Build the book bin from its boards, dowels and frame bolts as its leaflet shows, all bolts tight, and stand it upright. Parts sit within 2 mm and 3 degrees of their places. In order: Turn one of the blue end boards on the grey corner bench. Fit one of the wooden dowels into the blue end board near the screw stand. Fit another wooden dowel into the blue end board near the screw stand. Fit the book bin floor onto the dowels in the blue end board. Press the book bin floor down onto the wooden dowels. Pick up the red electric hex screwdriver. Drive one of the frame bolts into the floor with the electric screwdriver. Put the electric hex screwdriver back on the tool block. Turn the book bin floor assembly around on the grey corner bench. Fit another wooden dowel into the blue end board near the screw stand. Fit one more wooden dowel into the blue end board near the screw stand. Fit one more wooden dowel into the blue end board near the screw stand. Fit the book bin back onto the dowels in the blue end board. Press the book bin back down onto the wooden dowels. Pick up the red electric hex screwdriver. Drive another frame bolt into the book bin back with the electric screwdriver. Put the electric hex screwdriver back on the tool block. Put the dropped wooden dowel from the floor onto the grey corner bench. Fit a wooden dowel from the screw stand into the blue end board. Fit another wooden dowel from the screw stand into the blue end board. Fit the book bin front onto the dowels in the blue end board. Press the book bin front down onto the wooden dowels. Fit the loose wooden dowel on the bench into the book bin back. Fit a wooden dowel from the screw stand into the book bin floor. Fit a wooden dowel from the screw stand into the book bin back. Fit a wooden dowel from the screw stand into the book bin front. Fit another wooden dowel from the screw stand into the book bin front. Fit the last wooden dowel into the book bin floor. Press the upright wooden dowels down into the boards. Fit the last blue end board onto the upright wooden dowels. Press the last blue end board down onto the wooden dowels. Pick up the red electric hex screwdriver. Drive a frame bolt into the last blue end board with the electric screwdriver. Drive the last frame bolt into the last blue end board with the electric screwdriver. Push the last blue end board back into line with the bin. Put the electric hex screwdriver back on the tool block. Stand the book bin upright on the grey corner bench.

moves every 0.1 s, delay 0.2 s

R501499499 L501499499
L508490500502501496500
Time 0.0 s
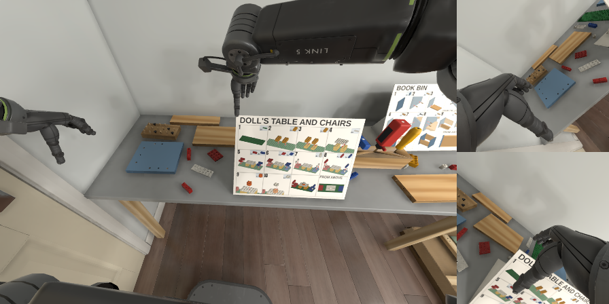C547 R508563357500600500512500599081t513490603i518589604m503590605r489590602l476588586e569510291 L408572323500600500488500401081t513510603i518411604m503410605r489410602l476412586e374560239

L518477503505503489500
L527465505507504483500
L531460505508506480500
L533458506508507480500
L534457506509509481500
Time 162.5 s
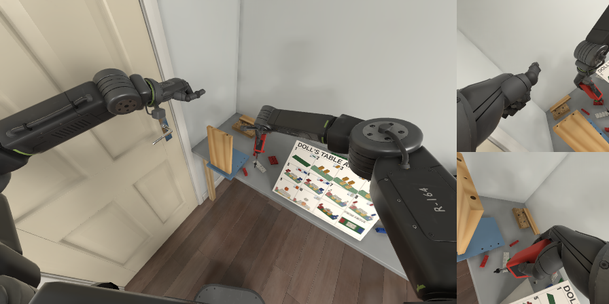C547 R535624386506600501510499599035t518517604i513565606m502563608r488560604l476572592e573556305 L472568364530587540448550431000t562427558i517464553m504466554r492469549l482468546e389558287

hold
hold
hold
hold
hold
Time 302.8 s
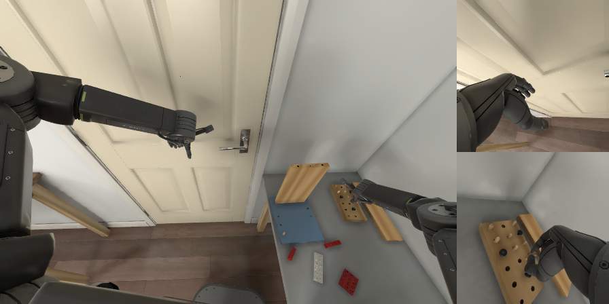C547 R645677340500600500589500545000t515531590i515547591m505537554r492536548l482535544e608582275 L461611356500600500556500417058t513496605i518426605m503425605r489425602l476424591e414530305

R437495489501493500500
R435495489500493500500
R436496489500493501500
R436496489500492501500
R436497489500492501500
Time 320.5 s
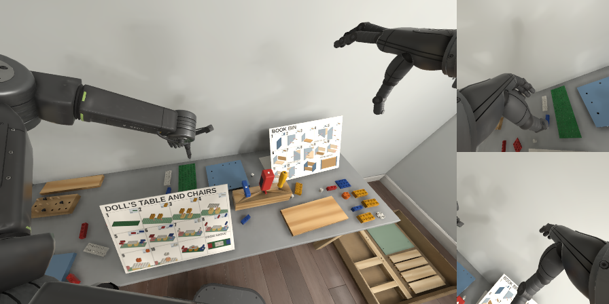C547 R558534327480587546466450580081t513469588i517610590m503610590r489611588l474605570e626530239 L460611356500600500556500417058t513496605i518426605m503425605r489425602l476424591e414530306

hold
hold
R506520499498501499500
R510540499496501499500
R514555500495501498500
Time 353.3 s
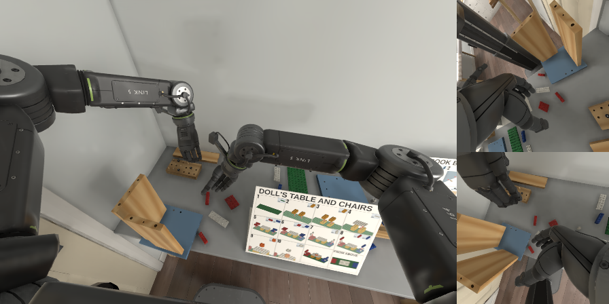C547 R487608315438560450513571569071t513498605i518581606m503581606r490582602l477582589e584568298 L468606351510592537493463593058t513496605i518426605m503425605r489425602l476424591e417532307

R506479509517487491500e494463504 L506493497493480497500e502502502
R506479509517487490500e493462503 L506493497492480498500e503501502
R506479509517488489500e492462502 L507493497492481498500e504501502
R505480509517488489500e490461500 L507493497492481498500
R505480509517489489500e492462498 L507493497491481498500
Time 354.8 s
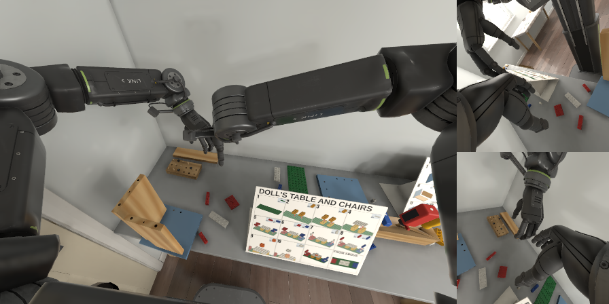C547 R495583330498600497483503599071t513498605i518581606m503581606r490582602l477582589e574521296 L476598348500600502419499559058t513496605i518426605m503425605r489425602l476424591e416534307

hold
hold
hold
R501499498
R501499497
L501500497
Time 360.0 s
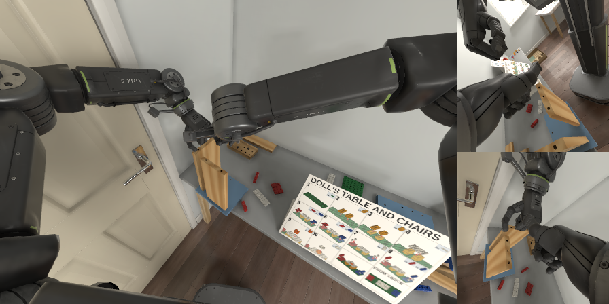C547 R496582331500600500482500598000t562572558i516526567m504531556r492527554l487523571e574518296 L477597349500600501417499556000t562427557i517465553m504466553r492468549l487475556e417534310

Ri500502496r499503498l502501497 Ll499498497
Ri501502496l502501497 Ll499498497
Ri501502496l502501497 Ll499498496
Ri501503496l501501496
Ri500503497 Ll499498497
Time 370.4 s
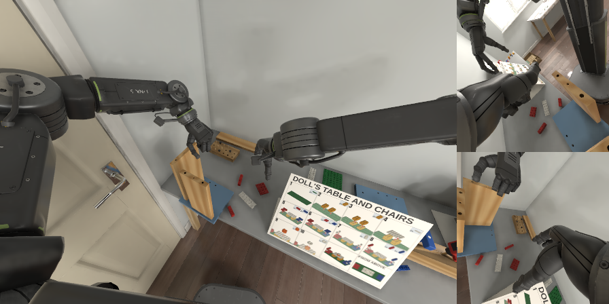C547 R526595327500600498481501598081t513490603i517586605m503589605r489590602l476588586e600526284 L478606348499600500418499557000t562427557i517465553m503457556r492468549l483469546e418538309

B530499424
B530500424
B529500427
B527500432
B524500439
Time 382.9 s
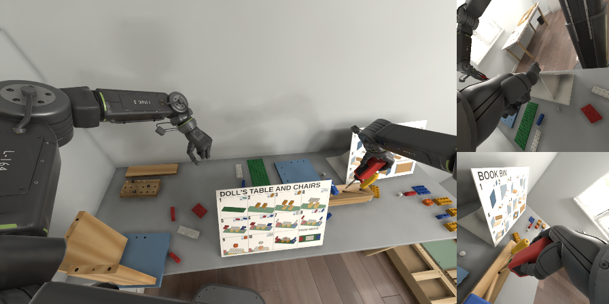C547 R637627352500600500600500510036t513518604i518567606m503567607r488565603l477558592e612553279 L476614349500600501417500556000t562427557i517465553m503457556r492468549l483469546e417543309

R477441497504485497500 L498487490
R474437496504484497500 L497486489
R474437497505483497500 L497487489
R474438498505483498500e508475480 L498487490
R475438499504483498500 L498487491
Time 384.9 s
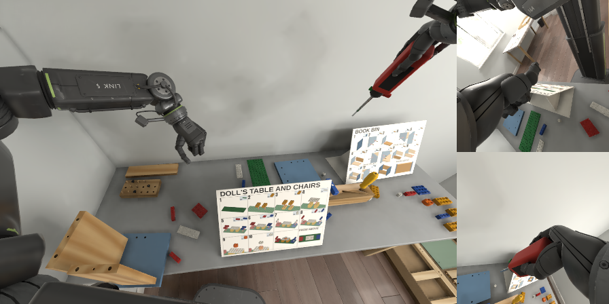C547 R598535352502596529550474583036t513518604i518567606m502567607r488565603l477558592e619520254 L475594334500600501417500556000t562427557i517465553m503457556r492468549l483469546e406531300

R469519497506478497500 L498487489
R468522497507478497500 L498487489
R468523498507478497500 L498487489
R468522498507478497500 L498487490
R468522498506478497500 L498487490
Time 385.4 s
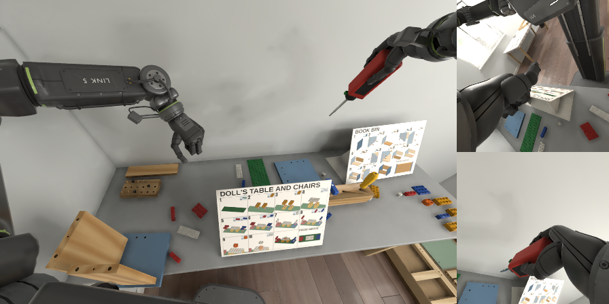C547 R585541352496593538520464591036t513518604i517567606m502567607r488565603l477558592e622525252 L474589330500600501417500556000t562427557i517465553m503457556r492468549l483469546e403529297

R468523497506478497500 L498487490
R468523497506478497500 L499487490
R469523497506477497500 L499487490
R469523498506477497500 L498487490
R470522498506479497500 L498488490e499493495
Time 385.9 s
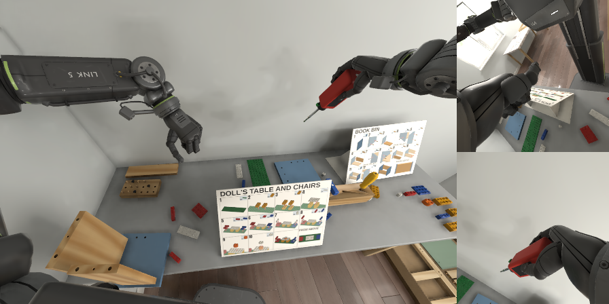C547 R571551352488589543487455589036t513518604i517567606m502567607r488565603l477558592e624531252 L474583326500600501417500556000t562427557i517465553m503457556r492468549l483469546e401527294

R479515498505485498500 L499492492
R489507498 L499495496
hold
hold
hold
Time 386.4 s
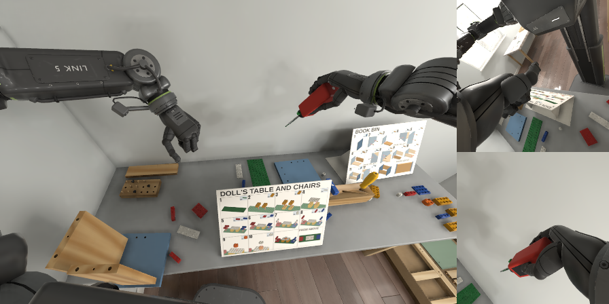C547 R561558352480587546466450580036t513518604i517567606m502566607r488565603l477558592e624535254 L474579324500600501417500556000t562427557i517465553m503457556r492468549l483469546e400524292

hold
hold
hold
R500499498
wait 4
B500500505
B500499514
B501498524
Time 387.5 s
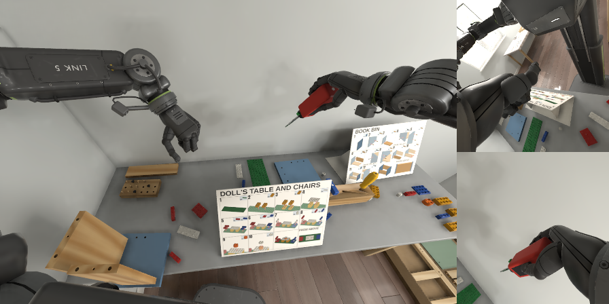C547 R561559352480587545466450580036t513518604i517567606m502566607r488565603l477558592e624535254 L474579324500600501417500556000t562427557i517465553m503457556r492468549l483469546e400524292

B501497534
B501497543
B501496552
B501496559
B501495566
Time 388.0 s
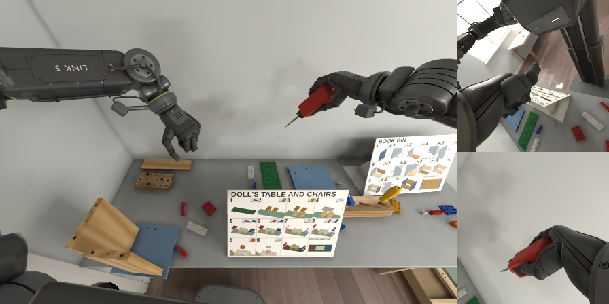C547 R561559352480587545466450580036t513518604i517567606m502566607r488565603l477558592e625535252 L473579324500600501417500556000t562427557i517465553m503457556r492468549l483469546e401524294

B501495571
B501494575
B501494578
B501494580
B502495579
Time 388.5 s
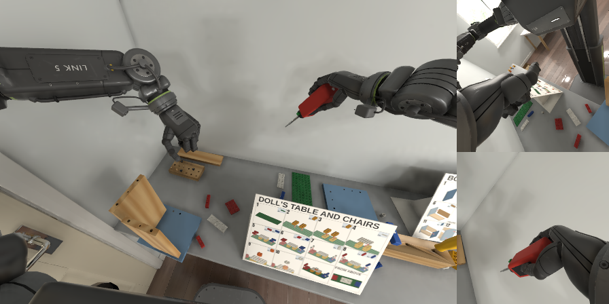C547 R561559352480587545466450580036t513518604i517567606m502566607r488565603l477558592e625535250 L474579324500600501417500556000t562427557i517465553m503457556r492468549l483469546e402524295

B502495578
B501494576
B501494572
L500499497 B501495567
B501496561
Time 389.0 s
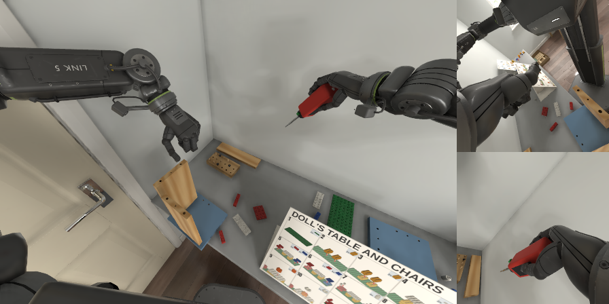C547 R561559352480587545466450580036t513518604i517567606m502566607r488565603l477558592e625535250 L474579324500600501417500556000t562427557i517465553m503457556r492468549l483469546e402524294

B501496553
B501497545
B501497536
B500498527
B500499517
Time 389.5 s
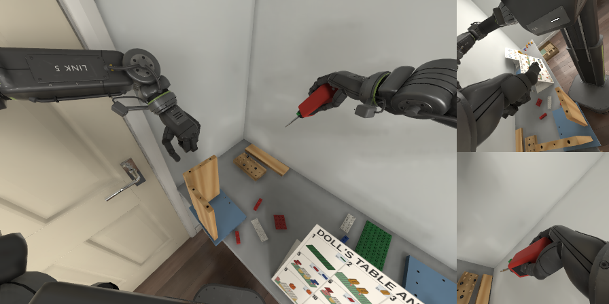C547 R561559352480587545466450580036t513518604i517567606m502566607r488565603l477558592e625535252 L474579324500600501417500556000t562427557i517465553m503457556r492468549l483469546e401524293

hold
hold
hold
hold
hold
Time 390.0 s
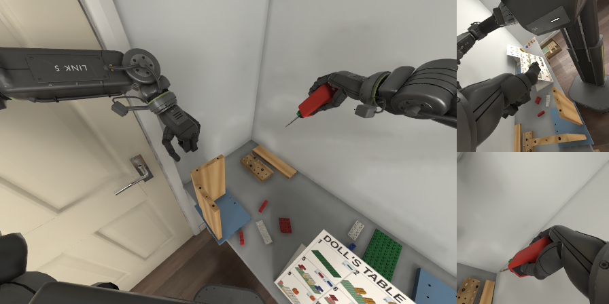C547 R561558352480587545466450580036t513518604i517567606m502566607r488565603l477558592e624535254 L474579324500600501417500556000t562427557i517465553m503457556r492468549l483469546e400524292

hold
R495516507497504499500 L499504497
R491535517493507499500 L499508496
R488549524490510498500 L499512496
R487553527489511498500 L499513497
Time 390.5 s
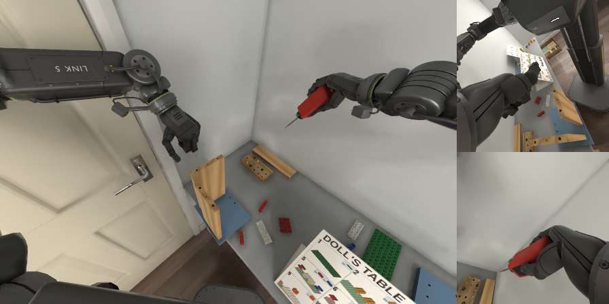C547 R561560353481587545467451581036t513518604i517567606m502566607r488565603l477558592e624535255 L474580324500600501417500556000t562427557i517465553m503457556r492468549l483469546e400524292

R487553526489511498500 L499513496
R488553525490511498500 L499512495
R488552524490511498500e472512542 L500511494
R488552525490511498500e468512542 L500511494
R488553526490511498500 L500508491
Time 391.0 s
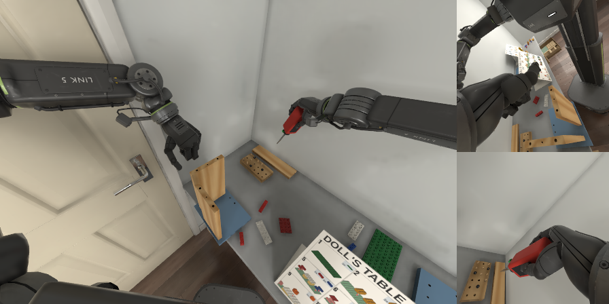C547 R557583364489594532479466592036t513518604i517567606m502566607r488565603l477558592e616538272 L474585322500600501417500556000t562427557i517465553m503457556r492468549l483469546e399526292

R487553526490511498500 L499504487
R488553526490511498500 L499501484
R488553525489511498500 L499500483500501500500
R488553525490511498500 L500500483e494507497
R488553525490512497500 L500500483e493509497
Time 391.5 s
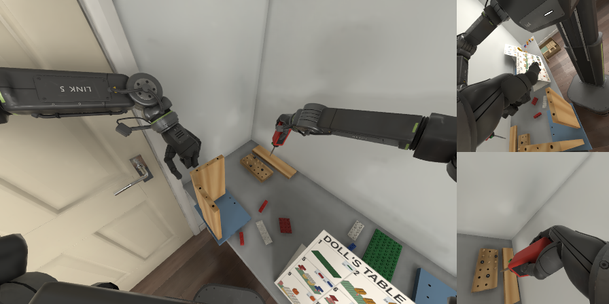C547 R551609377496599516495484599036t513518604i517567606m502567607r488565603l477558592e602545288 L474589318500600501417500556000t562427557i517465553m503457556r492468549l483469546e398527291

R488553526490512497500 L500500483
R489550525490511498500 L500500484
R492534517 L500500488
R496516507498504499500
hold
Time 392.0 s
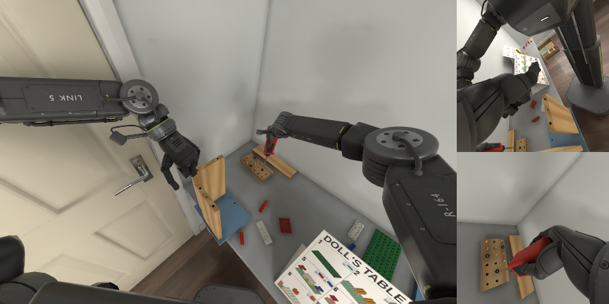C547 R547633388500600499511501599036t513518604i517567606m502567607r488565603l477558592e580559301 L474589311500600501418499557000t562427557i517465553m503457556r492468549l483469546e395529289

hold
hold
hold
hold
R499504497501500499500
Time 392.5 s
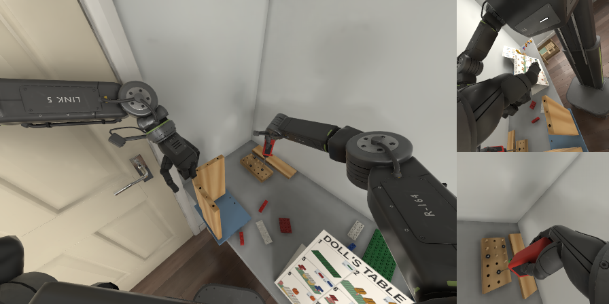C547 R546635389501600499513501599036t513518604i517567606m502567607r488565603l477558592e573563302 L474589311500600501418500557000t562427557i517465553m503457556r492468549l483469546e394530288

R499508495502499499500
R499510495502499499500
R500508496
R500507497
R500505498
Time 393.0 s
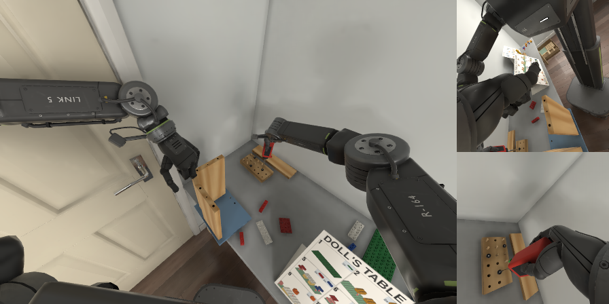C547 R546638388502600500512499599036t513518604i517567606m502567607r488565603l477558592e574564302 L474589311500600501418500557000t562427557i517465553m503457556r492468549l483469546e394530288

R500504498
R501503498
R501503497
R501504498
hold
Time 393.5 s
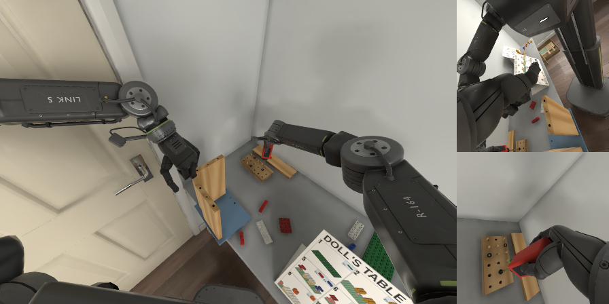C547 R546640389502600501512499599036t513518604i517567606m502566607r488565603l477558592e573566302 L474589311500600501418500557000t562427557i517465553m503457556r492468549l483469546e395530289

hold
hold
hold
R502498498
R502494498
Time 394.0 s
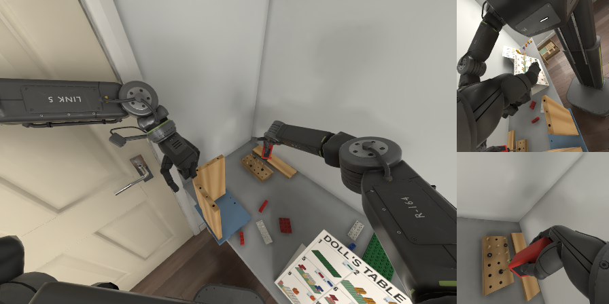C547 R546641389502600501512499599036t513518604i517567606m502566607r488565603l477558592e572567302 L474589311500600501418500557000t562427557i517465553m503457556r492468549l483469546e395530289

R501488498
R501483498
R500478497
R500475497
R500473498
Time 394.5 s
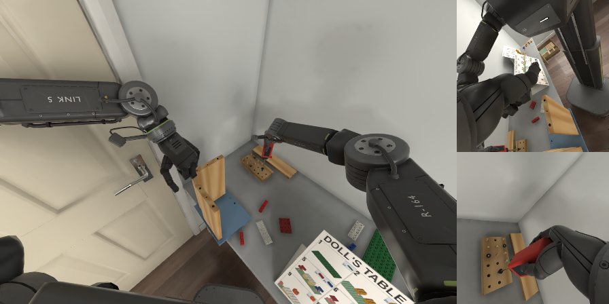C547 R546638388502600501512499599036t513518604i517567606m502566607r488565603l477558592e574565302 L474589311500600501418500557000t562427557i517465553m503457556r492468549l483469546e394530288

R500473498
R501480498
hold
hold
hold
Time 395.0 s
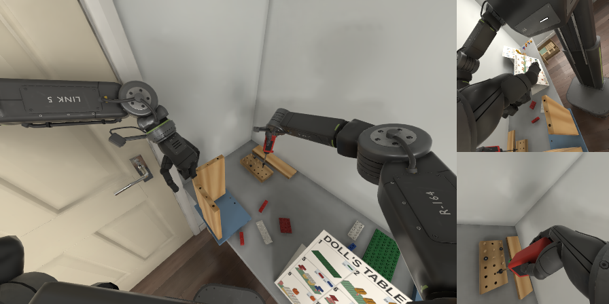C547 R546628388502600501512499599036t513518604i517567606m502566607r488565603l477558592e577558302 L474589311500600501418500557000t562427557i517465553m503457556r492468549l483469546e394530288

R500498498
R502497496
R510490486
R521482473
R528477464
R531475460 L502499498501500500500
R531475459 L501499498
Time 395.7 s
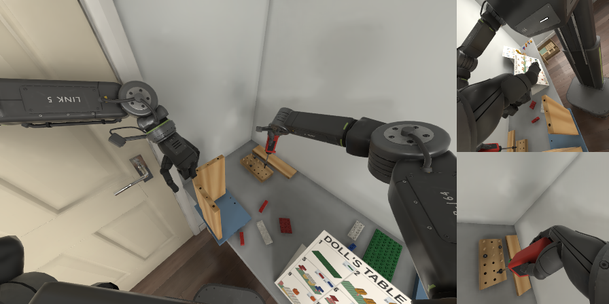C547 R548626386502600501512499599036t514518604i517567606m502566607r488565603l477558592e583555300 L474589311500600501418500557000t562427557i517465553m503457556r492468549l483469546e395530288

R530475459e540479472
R530476460e538480469
R530476460
R530475460
R529476462
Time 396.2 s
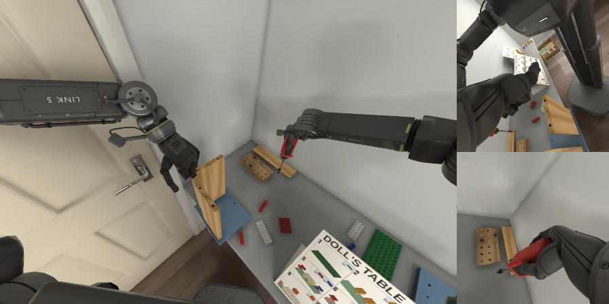C547 R562615368502600502512498599036t514518604i517567606m502566607r488565603l477558592e602545288 L473589311500600501418500557000t562427557i517465553m503457556r492468549l483469546e394530288

R520483473
R510491485
hold
hold
hold
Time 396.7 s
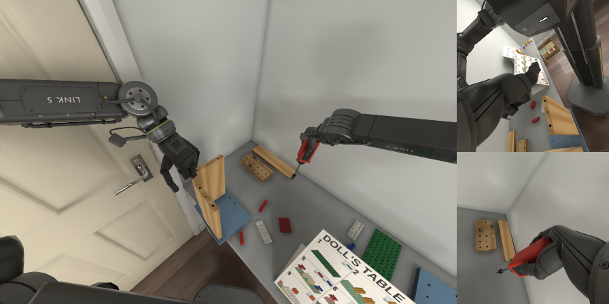C547 R571608356502600501512498599036t514518604i517567606m502566607r488565603l477558592e614541275 L473589311500600501418499557000t562427557i517465553m503457556r492468549l483469546e394530289

hold
B495504500
B487511500
B478518500
B469525501
